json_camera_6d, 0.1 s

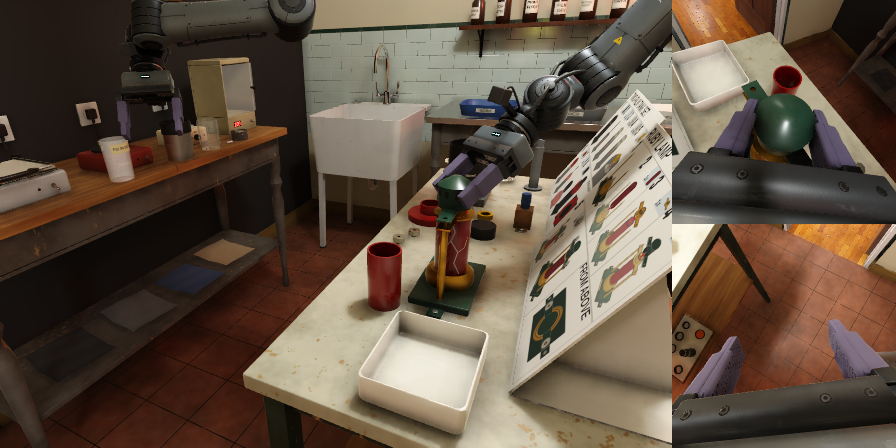R -381 -195 884, 15 97 -18, -98 12 -18, 94. L 191 -53 684, -73 69 -4, -38 -36 85, 57. Base. Camera 415, -4 -91 -40
{"right": {"position": [-0.381, -0.195, 0.884], "rotation": [0.152, -0.203, -0.967, -0.977, 0.120, -0.179], "gripper": 0.094}, "left": {"position": [0.191, -0.053, 0.684], "rotation": [-0.570, -0.632, -0.525, -0.384, -0.360, 0.850], "gripper": 0.057}, "base": [0.000, 0.000, 0.000]}

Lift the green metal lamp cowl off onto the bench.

{"right": {"position": [-0.381, -0.195, 0.884], "rotation": [0.152, -0.203, -0.967, -0.977, 0.120, -0.179], "gripper": 0.094}, "left": {"position": [0.176, -0.073, 0.686], "rotation": [-0.570, -0.633, -0.524, -0.383, -0.360, 0.851], "gripper": 0.051}, "base": [0.000, 0.000, 0.000]}
